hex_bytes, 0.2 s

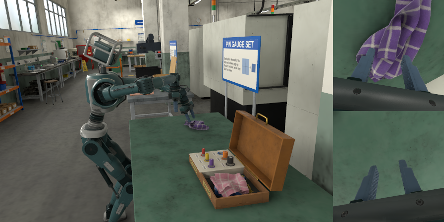R 41 435 1655, 0 100 1, 8 1 -100, 36. L 160 566 1863, 34 94 7, 65 -28 71, 46. Base. Camera 634, -1 26 97, 100 5 0

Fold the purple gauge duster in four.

800800800800800800ABE8077F18CF7F77FF80F94D800800800
